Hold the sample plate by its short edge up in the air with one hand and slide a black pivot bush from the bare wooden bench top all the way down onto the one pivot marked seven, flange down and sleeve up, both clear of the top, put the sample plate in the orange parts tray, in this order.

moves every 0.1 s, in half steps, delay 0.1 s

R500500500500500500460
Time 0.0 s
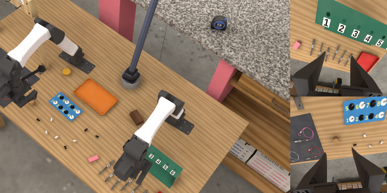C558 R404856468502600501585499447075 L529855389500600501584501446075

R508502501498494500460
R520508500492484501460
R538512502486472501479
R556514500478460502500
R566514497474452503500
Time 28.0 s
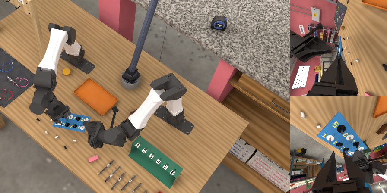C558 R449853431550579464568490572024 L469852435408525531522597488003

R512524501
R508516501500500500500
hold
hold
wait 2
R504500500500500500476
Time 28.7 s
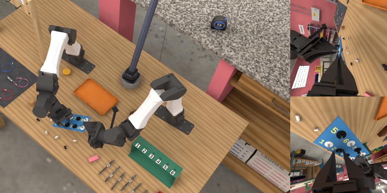C558 R451857431550579465568489573024 L469852435408525530522597489003

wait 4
R502500500
hold
hold
R502498498498500500500 L490462499493506515533
R504496496 L492468499493504513500
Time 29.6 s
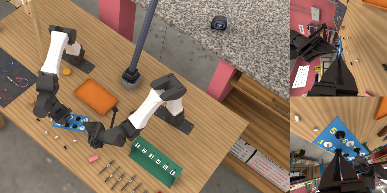C558 R451857431550579465568489573004 L469852435408525530522597489003

R504492496496500498500 L498480500497502508500
R502486496496500496500 L506492499498502504500
R496486502 L522492498498502502500
R491486513496500496500 L536490494
R499490534498504500500 L539488492500500500500
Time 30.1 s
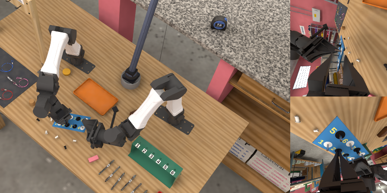C558 R450858431550580466568489572004 L470851434408524530521597488036

R518490557503510506500 L536486494
R536486575503516512500 L530486497
R552486581503518514500 L524488498
R559490587503518512500 L522490498
R557496589501520512500 L522488498
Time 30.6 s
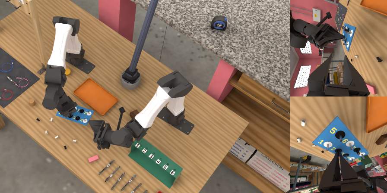C558 R455861447539587469575489565004 L476848432408524530521597487036

R555502591499522512500 L520488498
R555508589497522510500 L518488498
R555516587493522509500 L516490498
R550520581491520507500 L514490499
R545518566488518505500 L512490499498500500500
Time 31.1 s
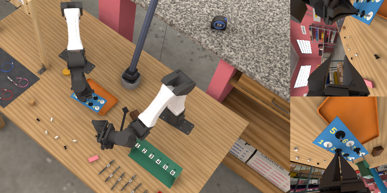C558 R467866471522592468586497550004 L480846431408524530521597488036

R532512543488514501500 L508490499
R524502516
R514492499
hold
hold
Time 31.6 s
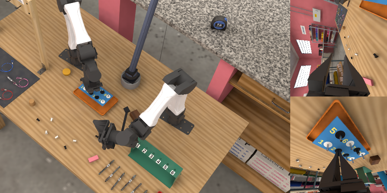C558 R473871484515592465590501543004 L481845431408525530522597487036

hold
R508500483493502495500
R510514481
R510524483496502496500
R509528487
R505524489498502496500
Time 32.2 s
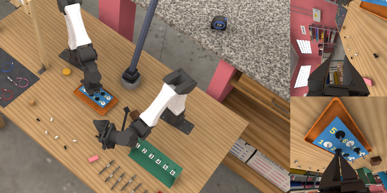C558 R474874483516592464591501542004 L481845431408525530522597487036

R501520494498502498500
R501512494
R500512496498502498500
R500512498500500500500
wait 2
R500512498500500500522
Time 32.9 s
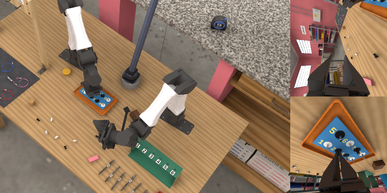C558 R474879483515593465591501542004 L481845431408525530522597487036

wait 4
R504510502
R504508502
R504498504
R504486504
R504464502
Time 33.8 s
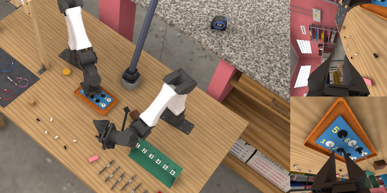C558 R473878483514592465591502542026 L481845431408525530522597487036

R506440497498500496500
R506418497
R502410504
R501420508498500496500
R501440510
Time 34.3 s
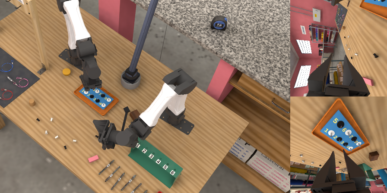C558 R472863484514592465591502542026 L481845431408525530522597487036

R503464508
hold
hold
R504490500
hold
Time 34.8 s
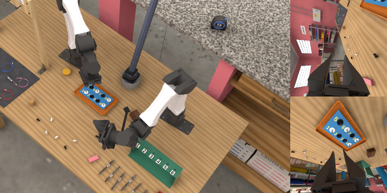C558 R472858485514593465591502542026 L481845431408525530522597487036

hold
hold
hold
hold
hold
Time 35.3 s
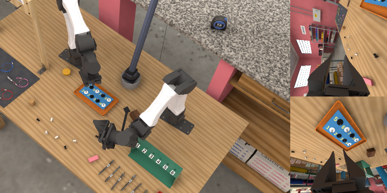C558 R472858485514593465591502542026 L481845431408525530522597487036

done
